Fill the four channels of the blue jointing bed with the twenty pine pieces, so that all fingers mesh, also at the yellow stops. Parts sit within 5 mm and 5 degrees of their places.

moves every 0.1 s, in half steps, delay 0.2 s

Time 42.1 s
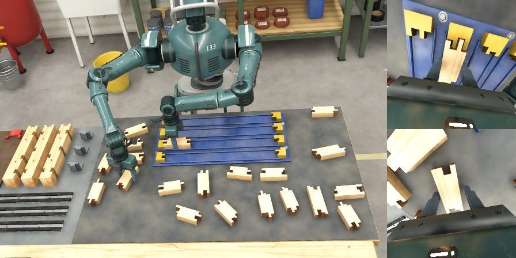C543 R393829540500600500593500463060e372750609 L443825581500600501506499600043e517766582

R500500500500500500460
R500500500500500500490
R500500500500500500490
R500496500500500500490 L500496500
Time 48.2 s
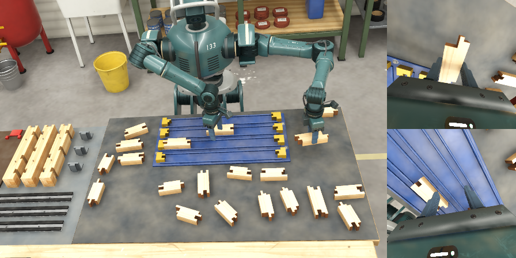C543 R487814575504600498448500415060e424722600 L581812559501600499508499400043e606760629

R468504378493568496500e503542481 L383492543501510502500
R466510381493568498500e501562475 L383498543501512502500
R461516382493566498500e503574472 L387500542501512502500
R462520396493558498500e510574476 L408504534502508501500
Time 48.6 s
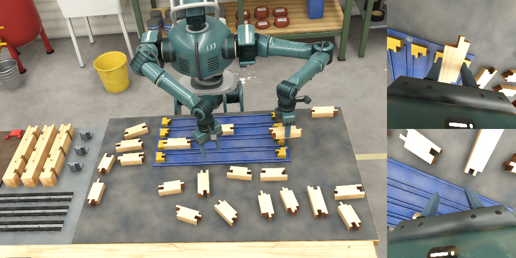C543 R480814548504600492411500454060e424728598 L556810568501600500501500400043e605759626

R467524412494550500500e523568485 L432512525502506501500
R477528440496536501500e526558490 L465524514
R486526465496522501500e517544493 L489532505
R496516485e505526496 L498526501
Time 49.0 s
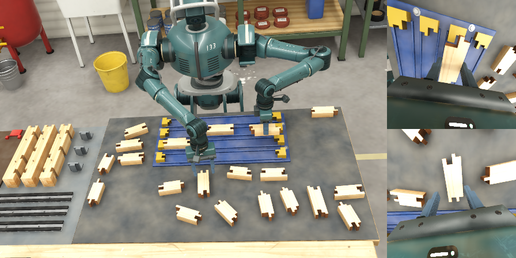C543 R472819527501599487400500494060e427744593 L538811575501600500494500400043e600759618

R498506494498502501500 L500516500
R500502500500500500500
L500502500
hold
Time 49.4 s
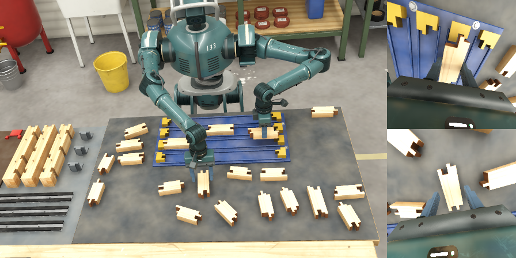C543 R471822524500599486400500501060e429750592 L538816575500600501494501400043e600760617

hold
L497506497500502500500
L496512495
R501506498 L497522497
R501514498 L500528500
